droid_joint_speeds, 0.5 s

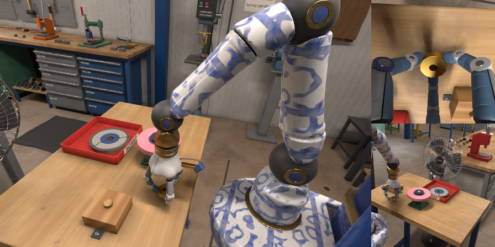R joints -4 9 16 131 -4 40 -48, 365 111 26, 0 0 -100, 31 95 0, 34, tips 0 -24 145, 22 13 145, -22 13 145. Torso joints 495. Base. Camera 192 469 503, 29 -80 -52, -92 -38 8

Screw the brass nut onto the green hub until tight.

[0.24, -0.24, -0.01, -0.33, 0.11, 0.55, -1.55, 0.86, 0.000, 0.000, 0.000, 0.000, 0.000, 0.000, 0.000, 0.000, 0.000, 0.000, 0.000, 0.000, 0.000]
